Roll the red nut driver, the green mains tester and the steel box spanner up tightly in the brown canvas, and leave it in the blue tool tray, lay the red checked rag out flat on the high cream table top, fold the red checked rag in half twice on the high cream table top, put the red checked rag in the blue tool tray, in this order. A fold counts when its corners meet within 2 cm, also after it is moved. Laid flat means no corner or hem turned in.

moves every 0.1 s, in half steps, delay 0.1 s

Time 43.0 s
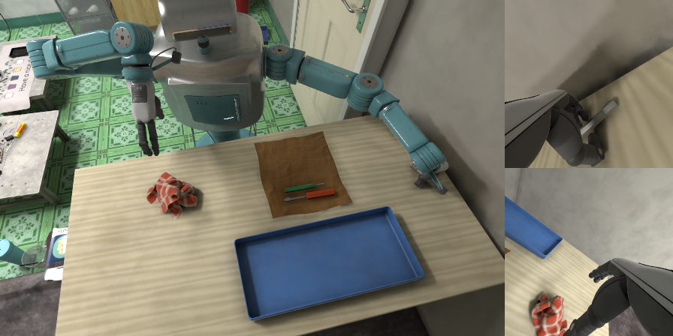C557 R437647374500600500501500400096t515488623i521606624m504606625e369622414 L641720380500600500415500447014t517474606i518433607m506456574e586670432

L500504500i500504500
Lt500498500i500504500
Lt500497500i500504501
L502504501t500496500i500504501
Lt500496500i500504500
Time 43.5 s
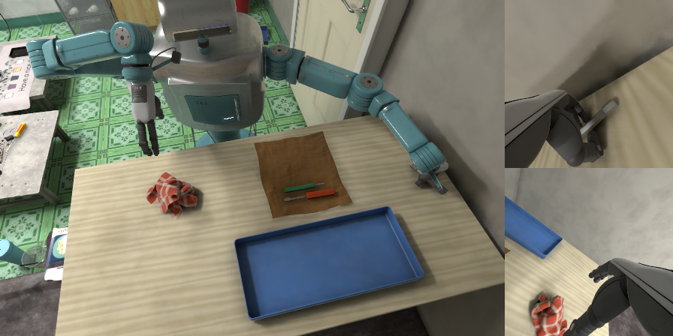C557 R437647374500600500501500400096t515488623i521606624m504606625e369622414 L641720380500600500415500447008t517471606i518438607m506456574e586670432

Lt500497500i500505500
Lt500497500
Lt500501500i500501500
Lt500498498i500502498m500500499
Lt501495497i501505497m500500497
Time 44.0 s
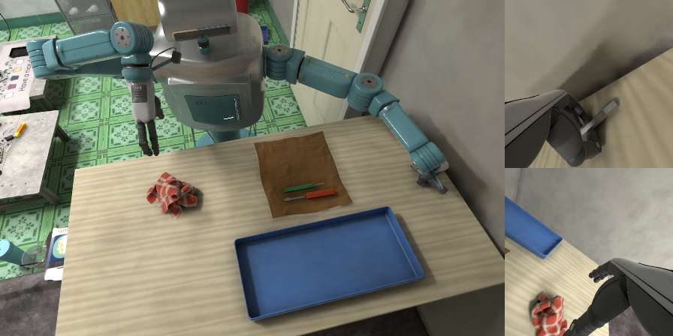C557 R437647374500600500501500400096t515488623i521606624m504606625e369622414 L642720380501600500416501446004t517468606i518441607m506456574e587670432

Lt501494497
Lt501494498i501506498m500500497
Lm500500497
Lm500500497
Lt500494498i501506499m500500497
